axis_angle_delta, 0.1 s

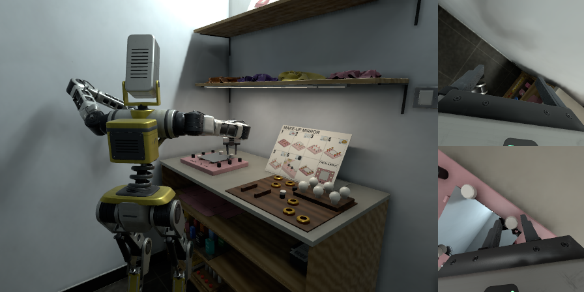R 609 -335 71, 30 2 -96, 9 -100 0, 40. L 393 286 169, 12 32 -94, 94 -34 0, 110. Base. Camera -1018 -482 493, 96 14 -22, 14 -99 -1

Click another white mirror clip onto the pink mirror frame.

right position: 0.0 0.0 0.7; rotation: -0.13 0.88 -0.46 0.1
left position: 0.0 0.0 0.0
base: 0.0 0.0 0.0
